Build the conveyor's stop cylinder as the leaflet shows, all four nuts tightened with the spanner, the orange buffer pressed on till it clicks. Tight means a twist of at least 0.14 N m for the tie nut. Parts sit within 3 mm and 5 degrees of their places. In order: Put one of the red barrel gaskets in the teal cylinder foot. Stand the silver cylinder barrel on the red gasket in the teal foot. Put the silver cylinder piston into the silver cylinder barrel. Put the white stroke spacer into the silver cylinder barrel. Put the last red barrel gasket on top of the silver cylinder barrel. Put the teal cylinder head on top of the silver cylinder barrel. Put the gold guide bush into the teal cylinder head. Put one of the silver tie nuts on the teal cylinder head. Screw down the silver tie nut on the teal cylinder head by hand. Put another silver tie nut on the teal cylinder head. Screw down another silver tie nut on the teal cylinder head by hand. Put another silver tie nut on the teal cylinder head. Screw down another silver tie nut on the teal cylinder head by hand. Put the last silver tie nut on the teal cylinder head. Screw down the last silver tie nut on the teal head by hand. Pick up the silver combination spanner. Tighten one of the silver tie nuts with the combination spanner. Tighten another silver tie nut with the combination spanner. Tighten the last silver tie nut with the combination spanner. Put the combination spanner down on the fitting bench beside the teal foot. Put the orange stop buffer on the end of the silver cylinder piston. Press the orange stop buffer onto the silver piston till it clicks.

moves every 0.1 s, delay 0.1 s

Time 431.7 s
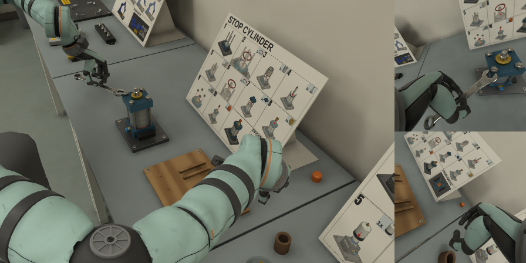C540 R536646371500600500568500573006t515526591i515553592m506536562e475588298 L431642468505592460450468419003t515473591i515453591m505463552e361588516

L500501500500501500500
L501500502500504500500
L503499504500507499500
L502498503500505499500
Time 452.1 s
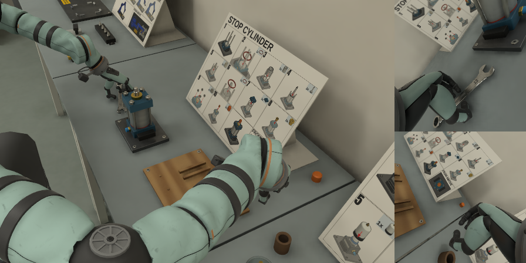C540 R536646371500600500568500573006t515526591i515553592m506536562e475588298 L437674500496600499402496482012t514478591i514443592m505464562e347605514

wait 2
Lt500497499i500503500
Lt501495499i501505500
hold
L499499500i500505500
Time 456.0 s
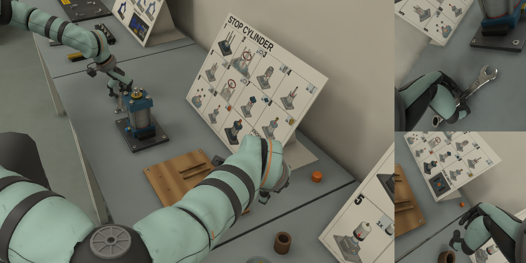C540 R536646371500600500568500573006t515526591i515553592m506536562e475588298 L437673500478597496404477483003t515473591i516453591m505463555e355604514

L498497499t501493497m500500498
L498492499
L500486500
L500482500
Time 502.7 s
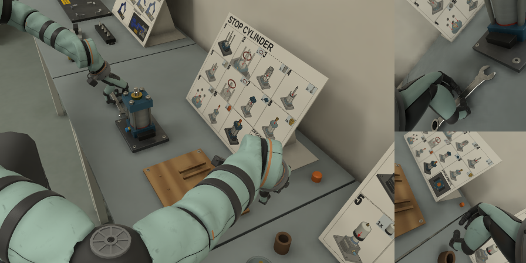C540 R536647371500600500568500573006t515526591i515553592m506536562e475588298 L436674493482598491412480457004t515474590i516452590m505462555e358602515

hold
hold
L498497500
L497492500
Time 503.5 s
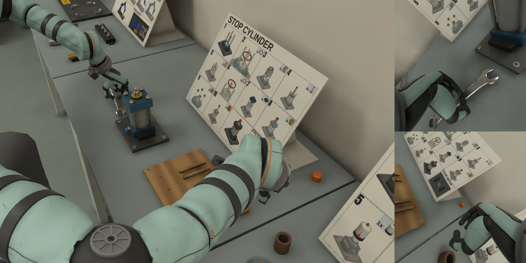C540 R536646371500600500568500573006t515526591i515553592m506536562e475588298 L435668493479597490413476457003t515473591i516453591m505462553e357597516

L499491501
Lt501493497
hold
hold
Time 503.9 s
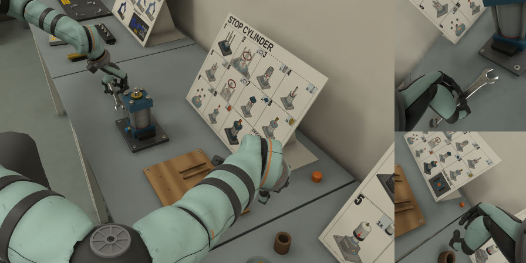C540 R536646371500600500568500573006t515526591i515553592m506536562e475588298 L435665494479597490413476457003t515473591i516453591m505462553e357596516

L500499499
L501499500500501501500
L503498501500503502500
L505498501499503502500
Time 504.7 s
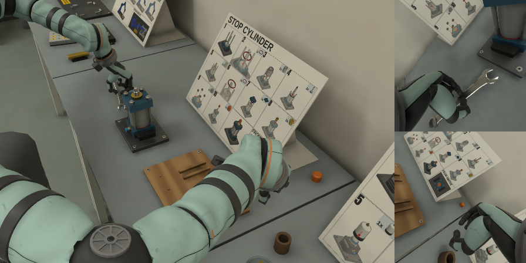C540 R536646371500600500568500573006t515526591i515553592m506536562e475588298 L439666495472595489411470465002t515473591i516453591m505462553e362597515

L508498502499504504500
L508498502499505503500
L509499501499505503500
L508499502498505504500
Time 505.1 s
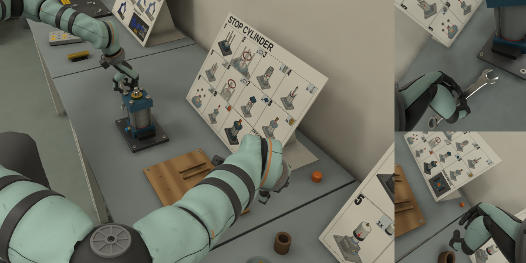C540 R536646371500600500568500573006t515526591i515553592m506536562e475588298 L443666496466593490411465472002t515473591i516453591m505462553e368598514

L508499502498505504500
L508498502499505503500
L508499501499505503500
L508499502499505503500
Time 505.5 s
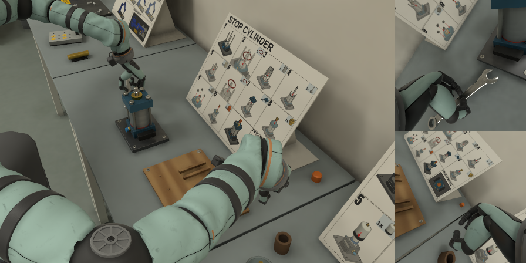C540 R536646371500600500568500573006t515526591i515553592m506536562e475588298 L447666497459591490411458481002t515473591i516453591m505462553e373599513

L508498502499505504500
L508498501499504504500
L507499501499504503500
L505499501499504502500
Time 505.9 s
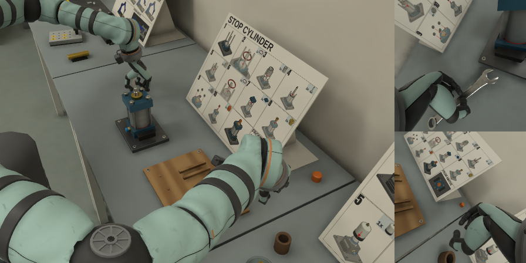C540 R536647371500600500568500573006t515526591i515553592m506536562e475588298 L450666497453588491413453487002t515473591i516453591m505462553e379600511

L503498501499502501500
L502498500500501501500
hold
hold
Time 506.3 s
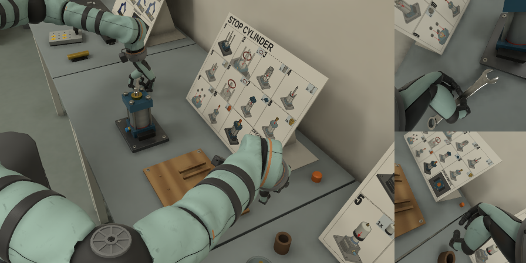C540 R536646371500600500568500573006t515526591i515553592m506536562e475588298 L452666498451587492414451490002t515473591i516453591m505462553e382600510

Lt501493495i500503499
hold
L499498500
L500495499499500500500
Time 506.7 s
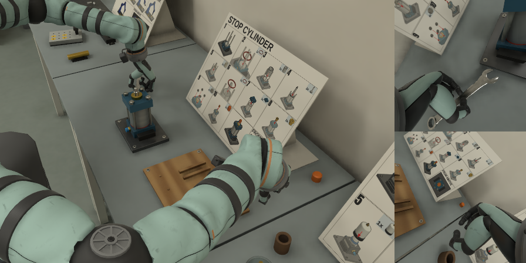C540 R536646371500600500568500573006t515526591i515553592m506536562e475588298 L452666498451587492414451490003t515473591i516453591m505462553e382600510

L501491498
L502483496
L503476494499500500500
L505470492
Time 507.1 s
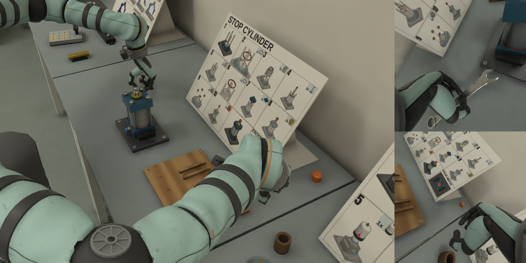C540 R536647371500600500568500573006t515526591i515553592m506536562e475588298 L453661497451587491414450491003t515473591i516453591m505462553e382597511

L506465491499499500500
L506464491498499500500
L506464490
L507468488499500500500
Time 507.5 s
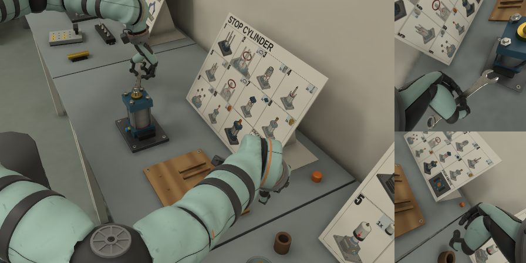C540 R536647371500600500568500573006t515526591i515553592m506536562e475588298 L456646493451587489414450491003t515473590i516453591m505462553e385590511

L508474486
L509485484499500500500
L508495484
L506500487
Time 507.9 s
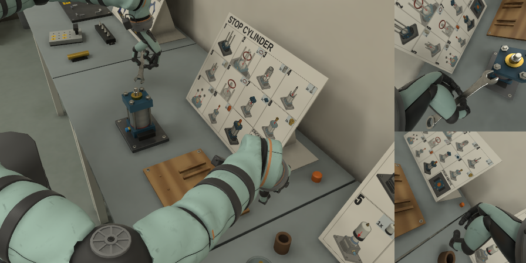C540 R536647371500600500568500573006t515526591i515553592m506536562e475588298 L461638485451587488414450492003t515473590i516453591m505462553e390586509

L503501491
hold
L499499499
hold
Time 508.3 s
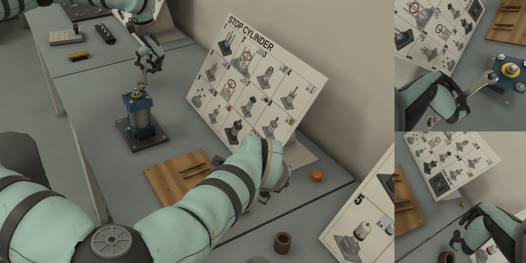C540 R536647371500600500568500573006t515526591i515553592m506536562e475588298 L462638483451587488414450492003t515473590i516453591m505462553e392587508

L499498500
hold
L499500499498499499500
L499502499497498498500
L499503500498499498500
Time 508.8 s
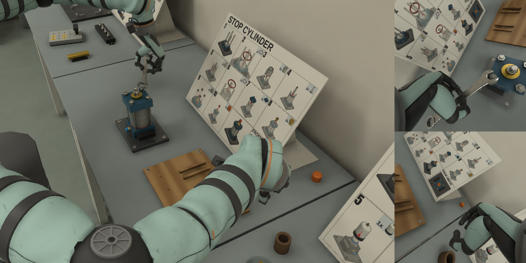C540 R537647371500600500568500573006t515526591i515553592m506536562e475588298 L462639482453587485413451492003t515473590i516453591m505462553e391588508

L499502500
L499502500
L499502500
hold
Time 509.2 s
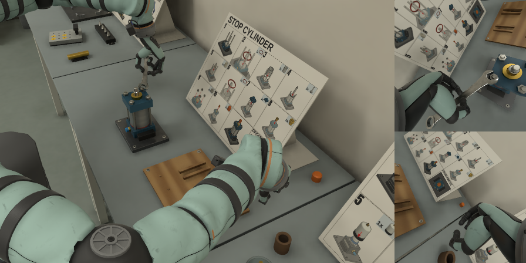C540 R536647371500600500568500573006t515526591i515553592m506536562e475588298 L462641483453587485413452492003t515473590i516453591m505462553e391589508

L498499500
L497499500
L497499500
L497499500
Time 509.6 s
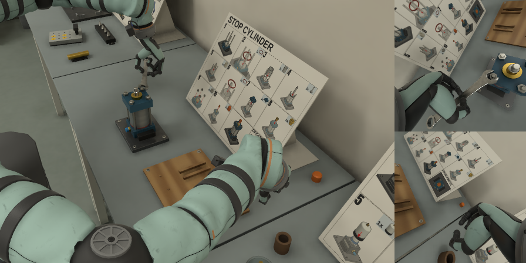C540 R536647371500600500568500573006t515526591i515553592m506536562e475588298 L462641483453587485413452492003t515473590i516453591m505462553e390589508

hold
L497499500499499496500
L497500500498498493500
L499500499498501492500
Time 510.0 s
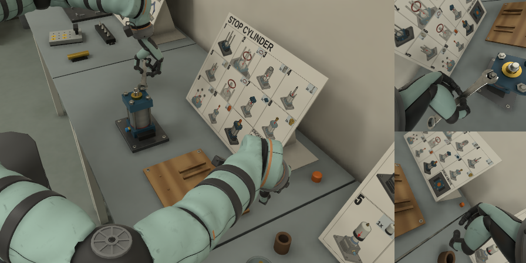C540 R537647371500600500568500573006t515526591i515553592m506536562e475588298 L461642483458589483410456491003t515473590i516452591m505462553e387590510

L501501499498504492500
L499501498498501493500
L497500498499497494500
L497499498
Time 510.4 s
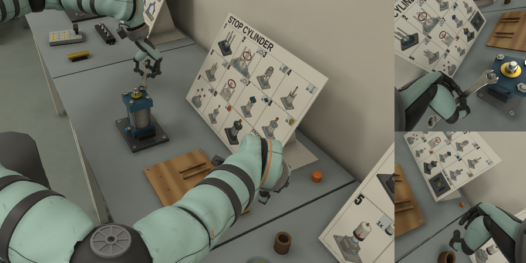C540 R537647371500600500568500573006t515526591i515553592m506536562e475588298 L461643482468593481406466493003t515473590i516452591m505462553e383592511

L498499498499501499500
hold
L500499499
hold
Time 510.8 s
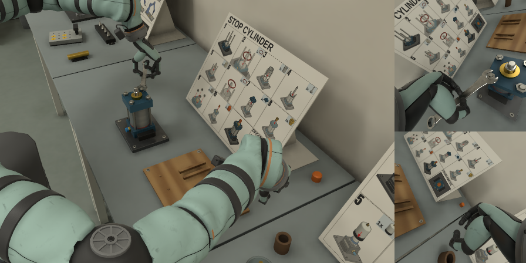C540 R536647371500600500568500573006t515526591i515553592m506536562e475588298 L461643482469593481406467494003t514473590i516452591m505462553e382593512

hold
L503499498500507500500
L507499498500514500500
L509499498501515500500
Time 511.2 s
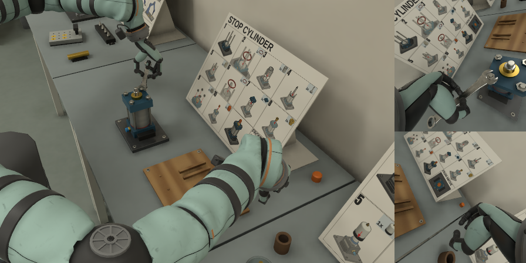C540 R536646371500600500568500573006t515526591i515553592m506536562e475588298 L464643481466593485406467507003t515473590i516452591m505462553e385594510

L509499497501514499500
L505498497500509499500
hold
hold
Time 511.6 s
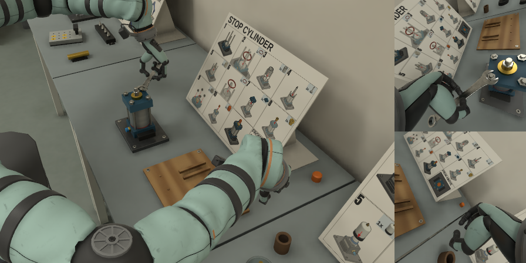C540 R537647371500600500568500573006t515526591i515553592m506536562e475588298 L466643481465593489407467517003t514473590i516452591m505462553e388595509

Lt501494497i501505498
hold
L501498499500503500500
L505498497500511500500
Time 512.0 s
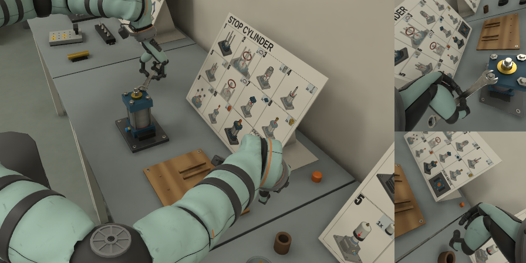C540 R536646371500600500568500573006t515526591i515553592m506536562e475588298 L466643481465593490407467518003t514473591i516453591m505462553e389595508

L508498495500517500500
L510499494500518500500
L508499494500515500500
L503498496501508499500
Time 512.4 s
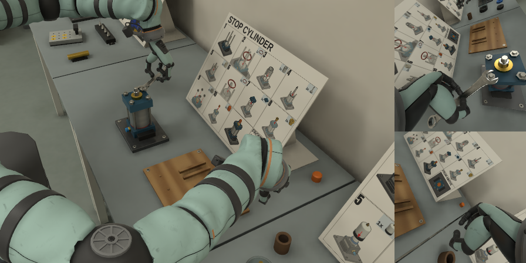C540 R537647371500600500568500573006t515526591i515553592m506536562e475588298 L471643479463593499415467542003t514473591i516453591m505462553e395597504

hold
hold
L502498497500508500500
L506498493500516500500
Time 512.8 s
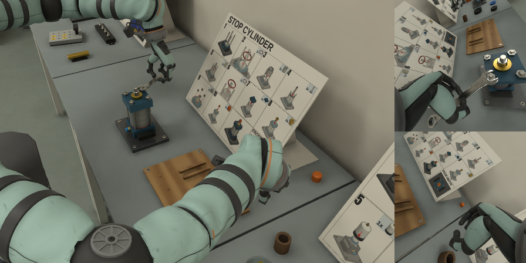C540 R536646371500600500568500573006t515526591i515553592m506536562e475588298 L472643478464593503420467549003t514473591i516453591m505462553e397597503

L508498491500518500500
L507498491500517500500
L503498494500511499500
hold
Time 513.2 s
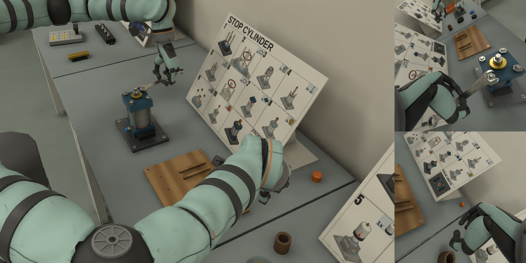C540 R537647371500600500568500573006t515526591i515553592m506536562e475588298 L475643476465593510431467565003t514473591i516453591m505462553e403597499

hold
L501498496500508500500
L505499491500516500500
L506499488500518500500
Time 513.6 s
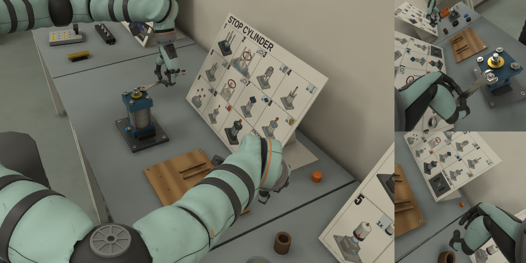C540 R536646371500600500568500573006t515526591i515553592m506536562e475588298 L476643474467593514439468573003t514473591i516453591m505462553e406598496

L504498489500517500500
L501498494500511500500
L499498498
hold
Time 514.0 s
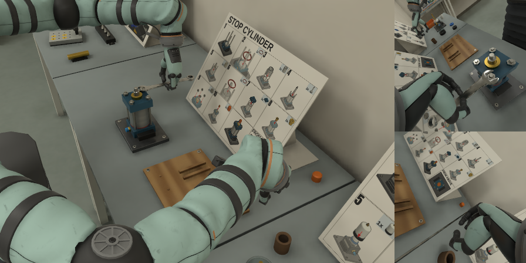C540 R537647371500600500568500573006t515526591i515553592m506536562e475588298 L477643471469593519452468582003t514473591i516453591m505462553e410598493

hold
L500498495500507499500
L501498490500514499500
L502498488501517500500
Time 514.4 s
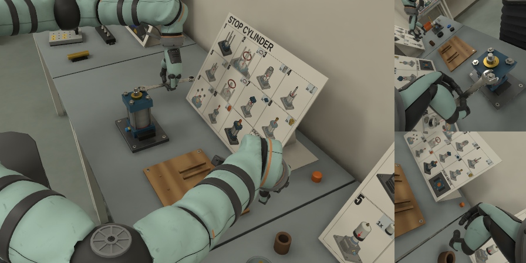C540 R537647371500600500568500573006t515526591i515553592m506536562e475588298 L478643470472593522461468586003t514473591i516453591m505462553e412598491

L501498489501516500500
L500498493500510500500
hold
hold
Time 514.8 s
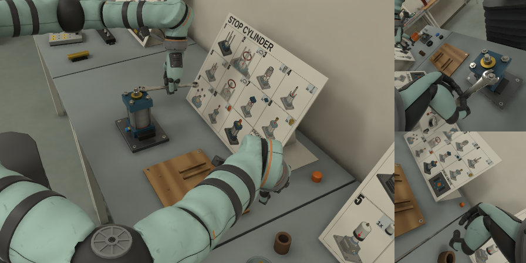C540 R537647371500600500568500573006t515526591i515553592m506536562e475588298 L479643467475593527475467591003t515473591i516453591m505462553e414597487

hold
L498498496500505500500
L499498492500510500500
L499498493500508500500
hold
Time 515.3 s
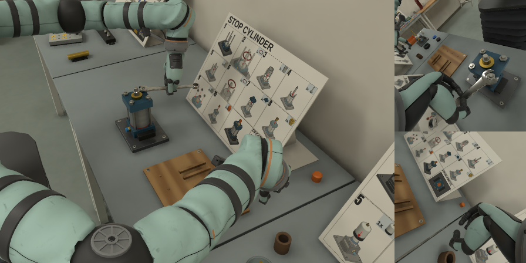C540 R537647371500600500568500573006t515526591i515553592m506536562e475588298 L479643465478593529484467593003t515474591i516453591m505462553e416597485

hold
hold
L498498497500503499500
L498498495500506499500
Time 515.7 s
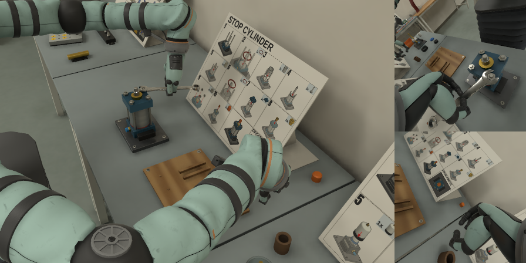C540 R537647371500600500568500573006t515526591i515553592m506536562e475588298 L479643465479593529486467593003t515474591i516453591m505462553e416597485

L498498496500505500500
hold
hold
L498498497500503500500
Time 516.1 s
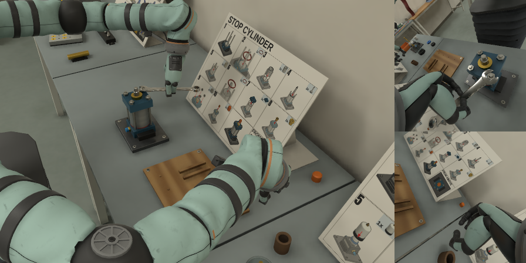C540 R537647371500600500568500573006t515526591i515553592m506536562e475588298 L479643464480593530490467594003t515474591i516453591m505462553e417597484

L498498495500505500500
L498498495500504500500
hold
hold
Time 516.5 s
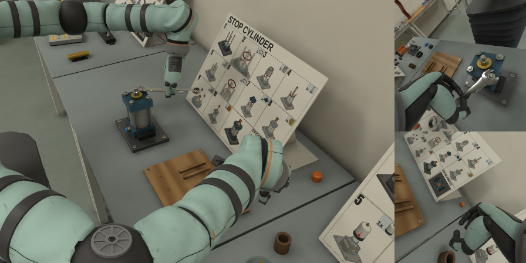C540 R537647371500600500568500573006t515526591i515553592m506536562e475588298 L479643463482593532495467594003t515474591i516454591m505462553e417597483

hold
L498498497500502500500
L498498496500505500500
hold
hold
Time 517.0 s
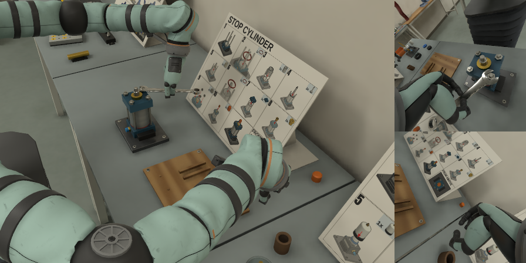C540 R537647371500600500568500573006t515526591i515553592m506536562e475588298 L479643463483593532499467594003t515474591i516454591m505462553e418597483

hold
L498498496500503499500
L497498494500506499500
hold
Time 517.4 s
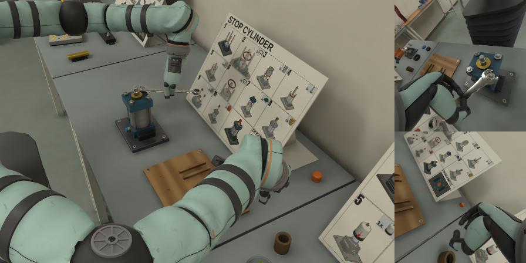C540 R537647371500600500568500573006t515526591i515553592m506536562e475588298 L479643462485593533504467594004t514474591i516454591m505462553e418598482

hold
hold
L498497497500503500500
L497497495500506500500
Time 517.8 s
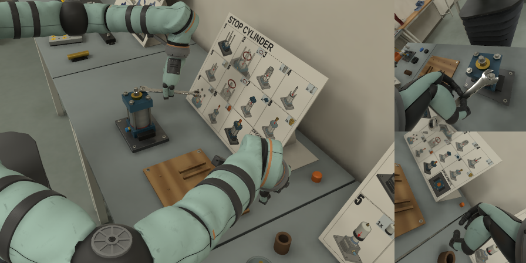C540 R537647371500600500568500573006t515526591i515553592m506536562e475588298 L479643461486593534506467594004t515474591i516454591m505462553e418597482

hold
L498498497
hold
hold
